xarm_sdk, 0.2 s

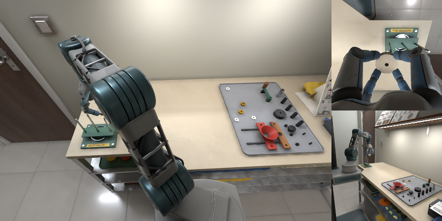R 455 401 213, 0 -1 -100, 71 71 -1, 50, tips 0 -35 157, 35 0 157, 0 35 157, -35 0 157. Base. Head -3 52. Camera 16 160 731, 62 -3 -78, -5 -100 0
arm.set_servo_cartesian([455.4, 400.9, 213.2, -179.7, 0.1, 134.9])
arm.set_gripper_position(267)
arm.move_thumb(0.0, -34.7, 156.8)
arm.move_index(34.5, 0.0, 156.6)
arm.move_middle(0.0, 34.6, 156.5)
arm.move_ring(-34.7, 0.0, 156.5)
base.move(0.0, 0.0, 0.0)
head.move(-2.9, 51.5)

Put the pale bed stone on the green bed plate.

arm.set_servo_cartesian([447.2, 448.2, 222.0, -180.0, -0.1, 135.1])
arm.set_gripper_position(187)
arm.move_thumb(0.0, -25.5, 154.2)
arm.move_index(19.4, 0.0, 150.8)
arm.move_middle(0.0, 18.8, 150.9)
arm.move_ring(-18.7, 0.0, 151.0)
head.move(-2.8, 51.5)
